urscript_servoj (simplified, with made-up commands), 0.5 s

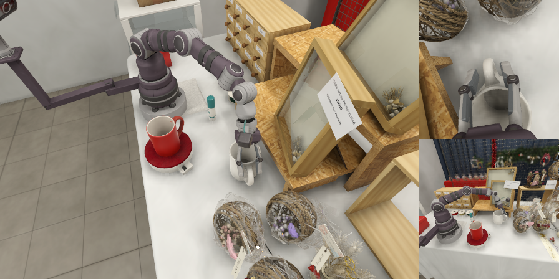R joints -36 67 -17 46 1 48 40, 403 163 90, 43 -7 -90, -16 -99 0, 32. Camera 686 15 588, -63 13 -77, 29 95 -8
servoj([-0.6219, 1.1654, -0.3018, 0.8053, 0.0244, 0.8378, 0.6917])
rq_move(166)

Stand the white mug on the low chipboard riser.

servoj([-0.6141, 1.1817, -0.2994, 0.7919, 0.0186, 0.8299, 0.6860])
rq_move(255)
